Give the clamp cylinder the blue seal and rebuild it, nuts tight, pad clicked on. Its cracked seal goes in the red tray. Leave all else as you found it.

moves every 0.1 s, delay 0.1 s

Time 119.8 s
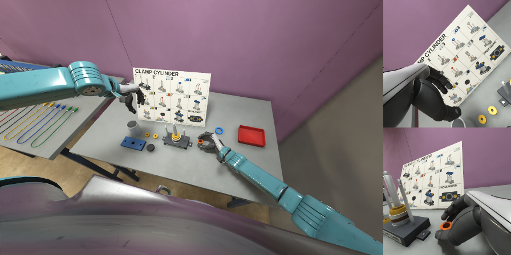C554 R511652335416550523511475596026t515526625i521565625m504569625e582602249 L440599348500600500477500403037t515481625i524429626m506429626e375541282 E514554

Rt500486500i500516501m500513500 Lt501493499i500506499m500505499
Ri500510500m500508500 Lt500500499i500502500m500501500
Lt500493499i500504499m500503499
Lt500500501i500498500m501499500
Ri500501500 Lt500500501
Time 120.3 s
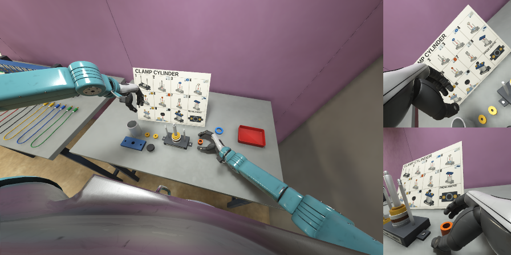C554 R511652335416550523511475596057t515511625i521582626m504583625e582602249 L440599348500600500477500403026t515474624i524434625m506433625e375541282 E514554

hold
R502494500 L507502498500498500500
R505484499 L519505495500493500500
R499476498 L532508491500490500500
R484472496498501501500 L544511488500489500500e528511537
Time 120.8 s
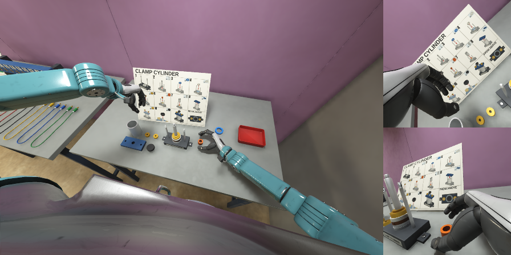C554 R512649335417550523511475596058t515510625i521583626m504583625e584601248 L443600347500600500481500402027t515474625i524432625m507432625e377542285 E514554

R468474496497502501500 L549514486500488500500
R458478497497502501500 L550514486500488500500
R455487499497502501500 L549515486500488500500
R457496503498501501500 L548517486500488500500
R462504506 L538521489500489500500e546520524
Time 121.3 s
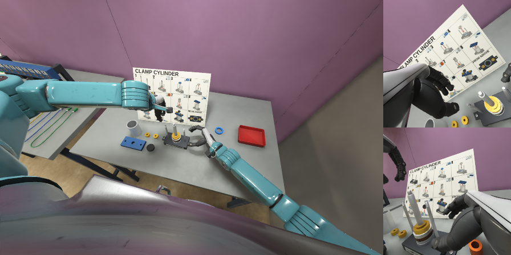C554 R495638334416550522514480597058t515510625i521583626m504583625e575606242 L468607341500600500503500400027t515474625i524432625m507432625e396551305 E514554

R469507507 L521525494500489500500e532517513
R475507506 L506525498500488500500
R482504504 L500522499500488500500
R490502503 L500516500500491500500
R497501501
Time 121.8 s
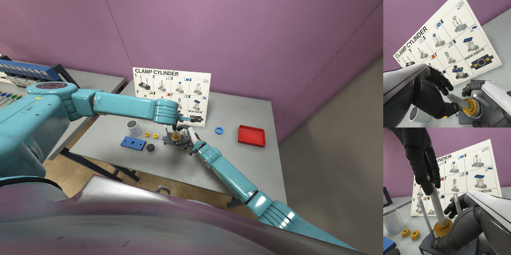C554 R480640336416550522514481597058t515510625i521583626m504583625e559607246 L478619338500600500524500403027t515474625i524432625m507432625e412560312 E514554

hold
hold
R500500500
Rt500502500i500497500m500497500 L500500500
Rt500508500i500492500m500491500
Rt500511500i500488500m500488500
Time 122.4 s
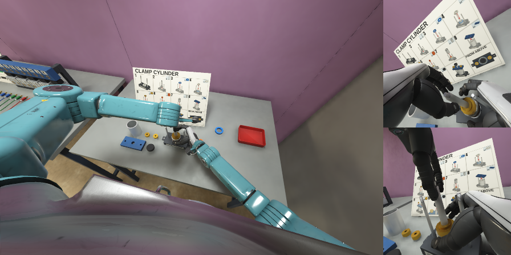C554 R479640337416550522514481597055t515511625i521582626m504582626e558607246 L478621338500600500528500404027t515474625i524432625m507432625e413562312 E514554

Rt500511500i500495500m500495500
Rt500504500i500495500m500501500
Rt500499500i500499500m500498500
Rt500506499i500494499m500494499
Rt501515497i499490498m500492498
